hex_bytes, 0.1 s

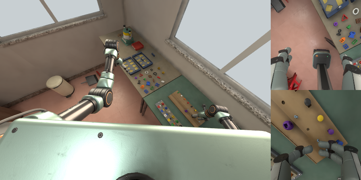R 534 815 155, -1 100 0, 99 1 -10, 12, tips 0 -16 130, 12 14 130, -12 14 130. L -138 591 488, 0 100 0, 100 0 -5, 126, tips 0 75 145, 12 -74 147, -12 -74 147. Base. Camera 853, 0 88 47, 100 0 0

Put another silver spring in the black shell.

802815833800800800E6F800800800800800800800800800800800800800800800000800800800800800800800800800800800800
